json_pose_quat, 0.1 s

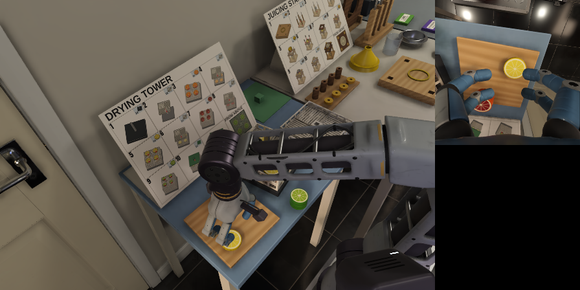R 577 152 866, 1 -2 -100, -15 99 -2, 46, tips 19 -31 131, 18 31 130, -18 31 130, -18 -31 131. Camera 301 393 1538, 52 -44 -73, -71 -70 -9
{"arm": {"position": [0.577, 0.152, 0.866], "rotation": [0.004, -0.074, 0.997, -0.010], "gripper": 0.046, "thumb": [0.019, -0.031, 0.131], "index": [0.018, 0.031, 0.130], "middle": [-0.018, 0.031, 0.130], "ring": [-0.018, -0.031, 0.131]}}

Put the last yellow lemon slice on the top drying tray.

{"arm": {"position": [0.571, 0.169, 0.849], "rotation": [0.002, -0.078, 0.997, 0.000]}}
